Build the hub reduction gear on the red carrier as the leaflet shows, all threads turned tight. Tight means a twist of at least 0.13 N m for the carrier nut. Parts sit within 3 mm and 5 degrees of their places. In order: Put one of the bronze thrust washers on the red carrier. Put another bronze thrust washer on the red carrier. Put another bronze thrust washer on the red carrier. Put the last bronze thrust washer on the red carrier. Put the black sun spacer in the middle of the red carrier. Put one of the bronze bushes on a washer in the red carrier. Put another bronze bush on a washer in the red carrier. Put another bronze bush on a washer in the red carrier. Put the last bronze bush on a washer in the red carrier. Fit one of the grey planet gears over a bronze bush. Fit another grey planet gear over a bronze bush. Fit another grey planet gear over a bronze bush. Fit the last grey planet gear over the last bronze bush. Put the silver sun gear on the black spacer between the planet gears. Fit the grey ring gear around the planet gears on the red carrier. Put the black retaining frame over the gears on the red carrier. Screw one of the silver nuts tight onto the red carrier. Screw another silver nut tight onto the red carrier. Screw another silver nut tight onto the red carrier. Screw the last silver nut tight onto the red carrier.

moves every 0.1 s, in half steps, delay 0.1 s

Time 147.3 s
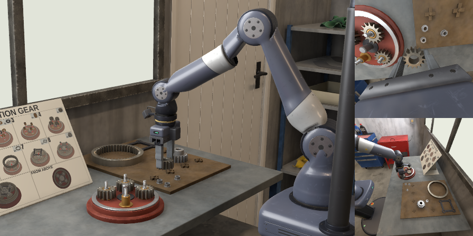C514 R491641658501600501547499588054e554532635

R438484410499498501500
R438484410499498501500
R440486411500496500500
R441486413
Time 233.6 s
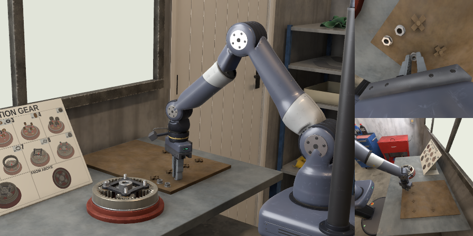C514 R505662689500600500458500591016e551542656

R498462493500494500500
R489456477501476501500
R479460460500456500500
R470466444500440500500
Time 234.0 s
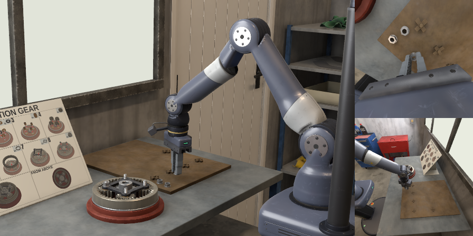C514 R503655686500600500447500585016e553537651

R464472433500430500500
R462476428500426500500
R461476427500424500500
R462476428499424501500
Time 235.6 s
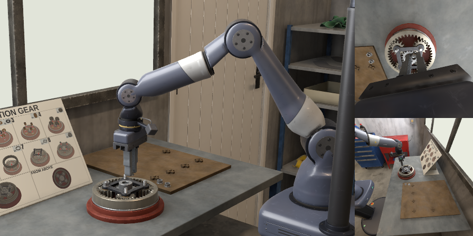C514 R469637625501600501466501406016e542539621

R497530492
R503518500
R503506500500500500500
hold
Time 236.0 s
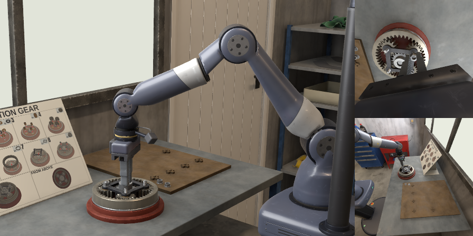C514 R468642623500600500474500403016e540541621

hold
hold
R501508501
R500518503
R502520504
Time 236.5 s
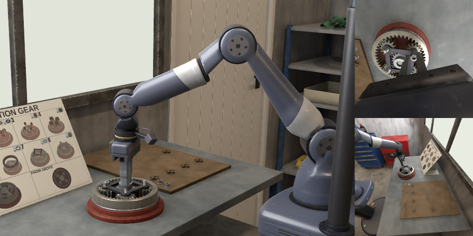C514 R467644623500600500474500403016e539542621

R503512503
R503506500
hold
R501498501
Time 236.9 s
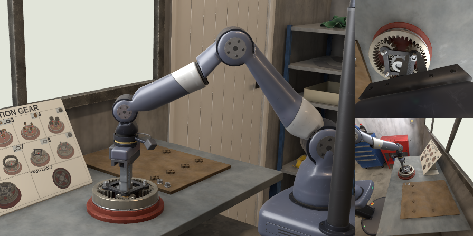C514 R468646623501600500474500403016e538543621

hold
R501498501501508501500
R501498501501548501500
R501496501500588500500
R501496501500606500500
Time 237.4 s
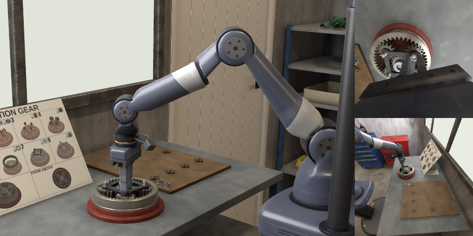C514 R467647623500600500451500413016e538543621

R501496501501608501500
R501496501501610501500
R501496501501612501500
R501496501501612501500
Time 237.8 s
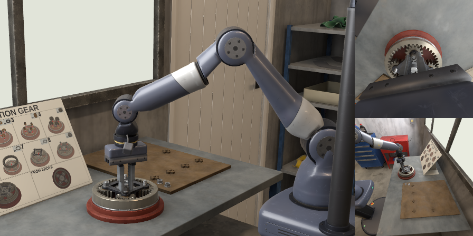C514 R467647623500600500403500477016e538543621

R501496501500610500500
R501496501500610500500
R501496501501610501500
R503496503501608501500
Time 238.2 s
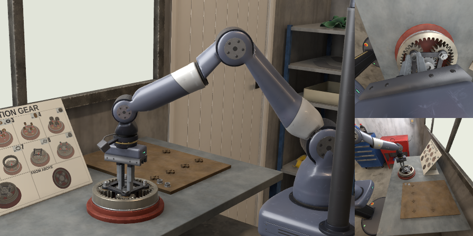C514 R467647623500600501418500557016e538543621

R503496503501610501500
R503496503501610501500
R503496503501608501500
R503496503501608501500
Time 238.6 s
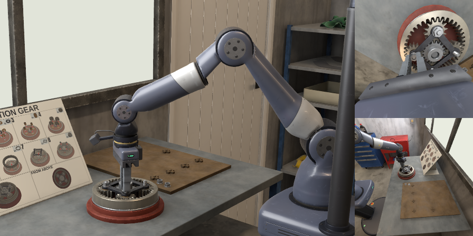C514 R467647623500600501487499599016e538543621

R503496503501610501500
R503496503501610501500
R503496503501610501500
R504496501501610501500
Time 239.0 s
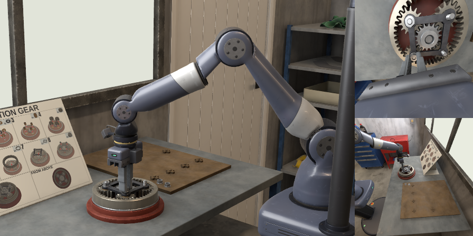C514 R467647624501600501565499576016e538543621

R504496501501610501500
R504496501500610500500
R503496500499610501500
R503496500501610501500
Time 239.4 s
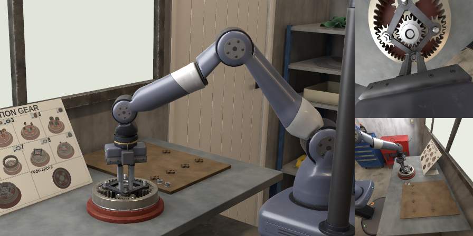C514 R467647624501600501600499503016e538543621

R503496500501610501500
R503496500500608503500
R503496500499608501500
R503496500500610500500
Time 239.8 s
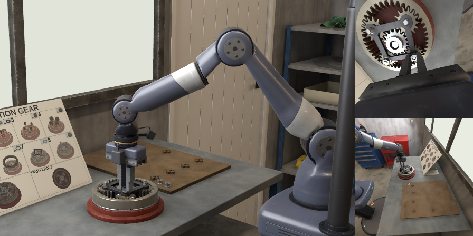C514 R467647624500600500570500428016e538543621

R503496500501602501500
R501496501501564501500
R501496501500522500500
hold
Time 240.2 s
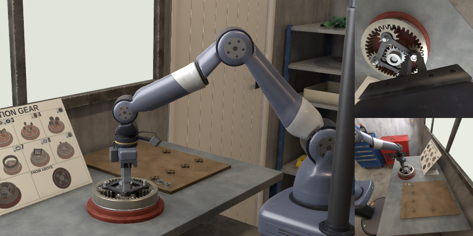C514 R468647623501600500518500402016e538543621

hold
R501498501500488500511
R501498501500476500500
R501498501500456500500
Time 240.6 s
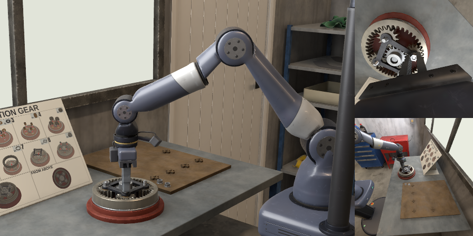C514 R467647624500600500523500403023e538543621

R503500500500436500500
R503500500500412500500
R503498500500394500500
R503498500500386500500
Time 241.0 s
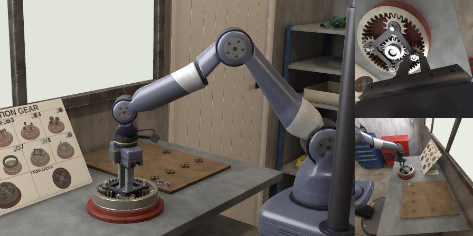C514 R467647624501600501571500429027e538543621

R503498500500384500500
R503498500500384500500
R501498501500382500500
R501498501500382500500
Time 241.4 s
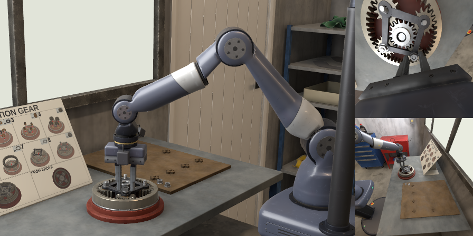C514 R467647623500600501600500509027e538543621

R503498500500384500500
R503498500500384500500
R503498500501382499500
R501500501501384499500
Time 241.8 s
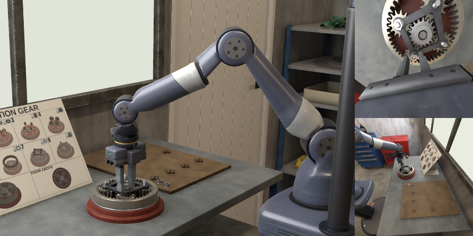C514 R467647623500600501556499583027e538543621

R501500501500382500500
R504498501500384500500
R503496500500384500500
R503498500500384500500
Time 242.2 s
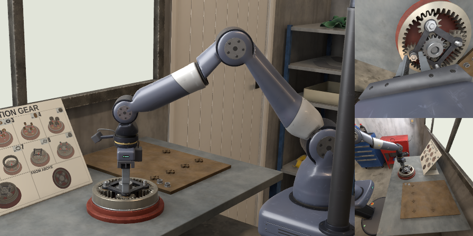C514 R467647624500600501470499596027e538543621

R501500501500382500500
R501498501501384499500
R503498500501386499500
R503498500500384500500
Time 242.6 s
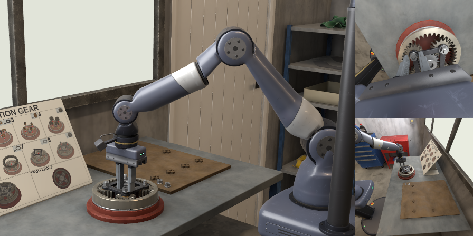C514 R467647624500600501407500538027e538543621

R503498500500382500500
R501498501500382500500
R503498500500390500473
R503498500500434500500
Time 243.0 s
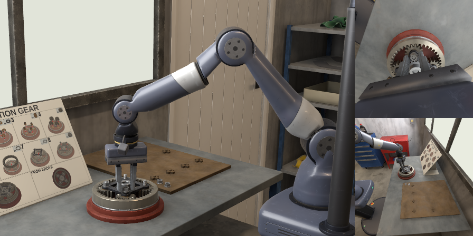C514 R467647623500600501412500452027e538543621

R503498500500476500500
hold
hold
hold
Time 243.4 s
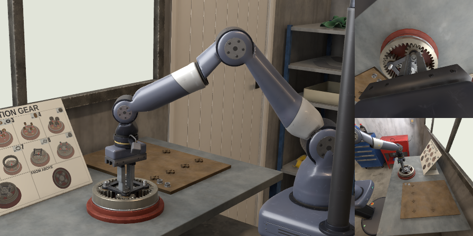C514 R467647623500600501423500436016e538543621

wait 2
R501498501500550500500
R501498501500598500500
R501498501500614500500
R501498501500616500500
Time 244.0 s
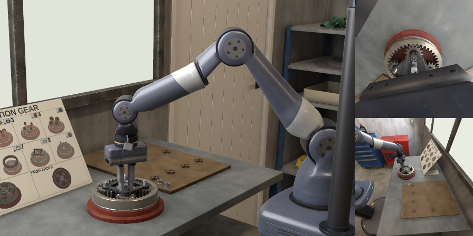C514 R467647623500600501403500478016e538543621

R501498501500614503500
R501498501500614503500
R501498501500616500500
R501498501500614500500
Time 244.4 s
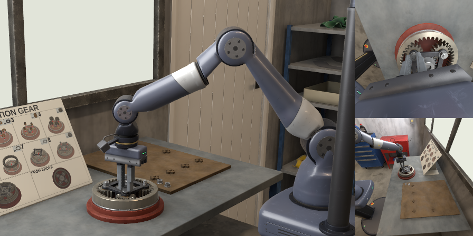C514 R467647623500600501420500561016e538543621

R501498501500614500500
R501498501499614501500
R501498501500614503500
R501498501501616501500
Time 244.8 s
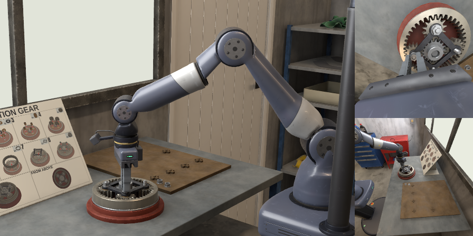C514 R467647623500600501495499600016e538543621

R501498501500614500500
R501498501500614500500
R501498501501614501500
R501498501501614501500
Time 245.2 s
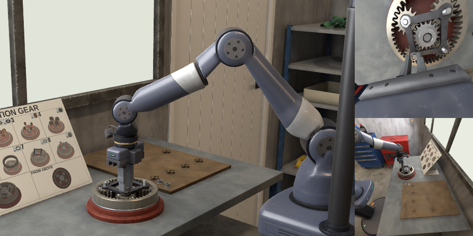C514 R467647623501600501573499568016e538543621

R501498501501614501500
R501498501501616501500
R501498501501614501500
R501498501501616501500
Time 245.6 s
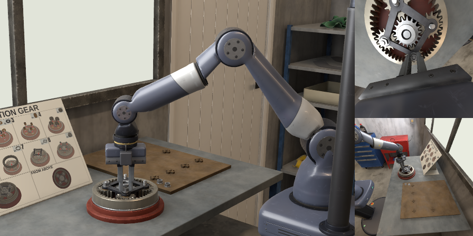C514 R467647623501600501599499489016e538543621

R501498501500616503500
R501498501500616503500
R501498501500616500500
R501498501500608500500
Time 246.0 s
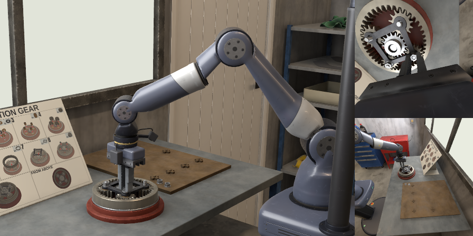C514 R467647623501600500555500416016e538543621

R501498501501566501500
R501498501501524501500
hold
hold
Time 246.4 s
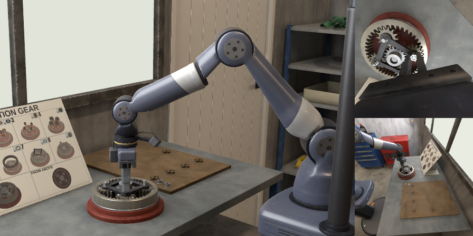C514 R467647623501600500517500401016e538543621

R501498501500490500511
R501498501500476500500
R503498500501456501500
R503500500501436501500
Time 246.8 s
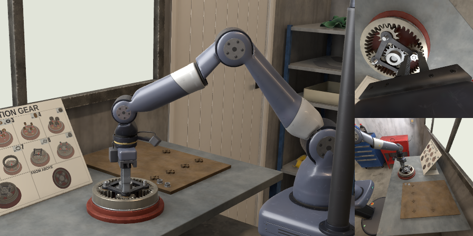C514 R467647624501600500530500405027e538543621

R503498500500412500500
R503498500500394500500
R504498501500384500500
R504498501500384500500
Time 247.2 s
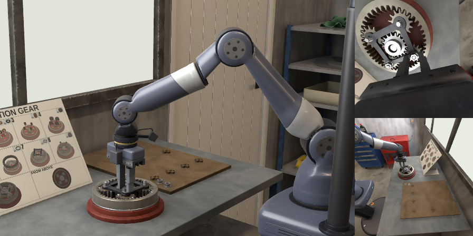C514 R467647623500600501585500447027e538543621

R501498501500384500500
R501498501500384500500
R503500500501384499500
R503498500501384499500
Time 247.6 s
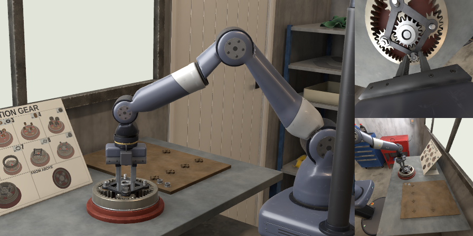C514 R467647624500600501595500532027e538543621

R503498500500384500500
R501498501500382500500
R501498501500384500500
R501498501500384500500
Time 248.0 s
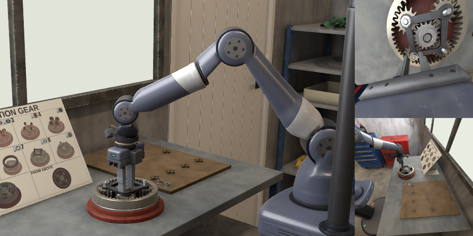C514 R467647624500600501535499594027e538543621

R503498500501384499500
R503498500501384499500
R503500500500384500500
R501498501500382500500
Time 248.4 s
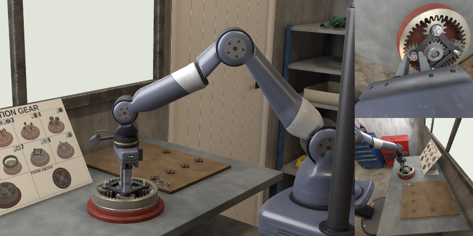C514 R467647623500600501450499587027e538543621

R501498501500382500500
R503498500500384500500
R503498500500384500500
R503498500500384500500
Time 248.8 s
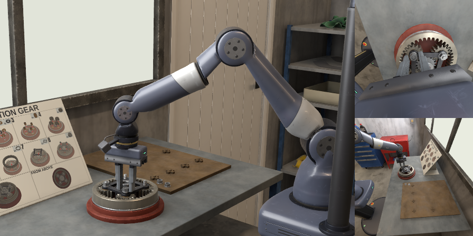C514 R467647623500600500401500516027e538543621

R503500500501386499500
R503498500500392500473
R501498501500432500500
R503498503500476500500
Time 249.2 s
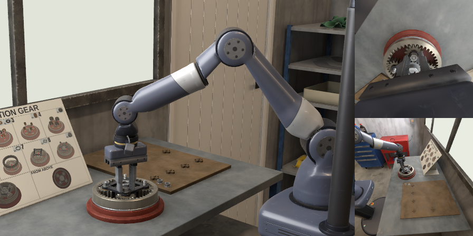C514 R467647623500600500420500439018e538543621

R503498500500496500500
hold
hold
R501498501500550500500
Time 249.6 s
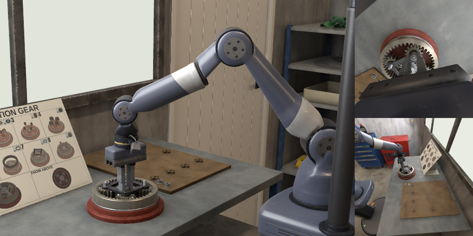C514 R467647623500600500423500436016e538543621

R501498501500598500500
R501498501501614501500
R501498501501614501500
R501498501499614501500
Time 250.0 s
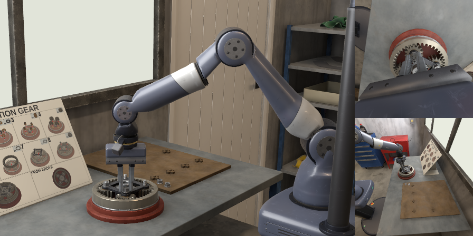C514 R467647623500600501401500510016e538543621

R501498501499614501500
R501498501501614501500
R501498501501614501500
R501498501501616501500
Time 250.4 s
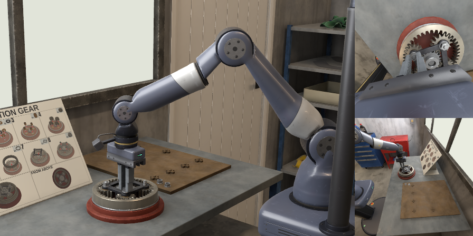C514 R467647623500600501443499582016e538543621

R501498501501616501500
R501498501500614503500
R501498501500614503500
R501498501500614500500
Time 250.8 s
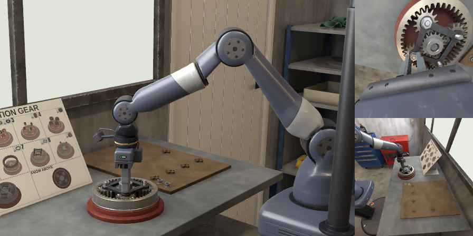C514 R467647623500600501527499596016e538543621

R501498501500614500500
R501498501501616501500
R501498501501614501500
R501498501501614501500
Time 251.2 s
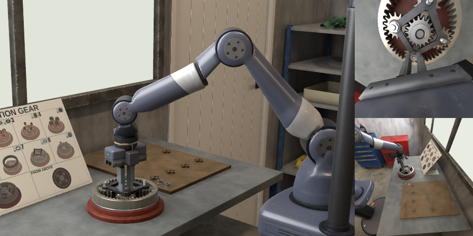C514 R467647623501600501591499542016e538543621

R501498501501616501500
R501498501501616501500
R501498501500616503500
R501498501500616503500
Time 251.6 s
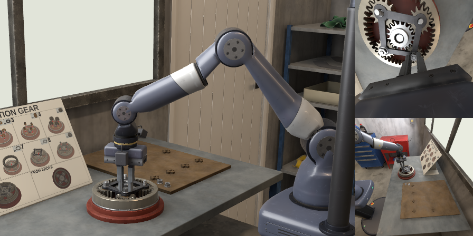C514 R467647623501600500590500457016e538543621

R501498501501614501500
R501498501500616500500
R501498501501606501500
R501498501501566501500
